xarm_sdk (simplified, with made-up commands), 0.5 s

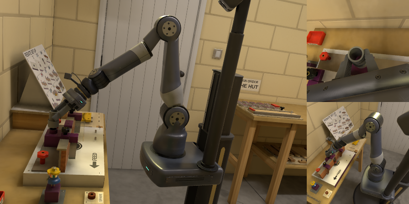R 550 -11 164, 72 19 -67, 26 -96 0, 31. Base. Camera 540 1043 542, -33 -91 -26, -94 30 15
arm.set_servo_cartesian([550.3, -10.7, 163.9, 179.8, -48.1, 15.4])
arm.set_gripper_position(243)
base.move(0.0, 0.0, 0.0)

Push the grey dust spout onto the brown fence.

arm.set_servo_cartesian([549.7, -11.0, 161.1, 179.8, -48.2, 15.5])
arm.set_gripper_position(0)
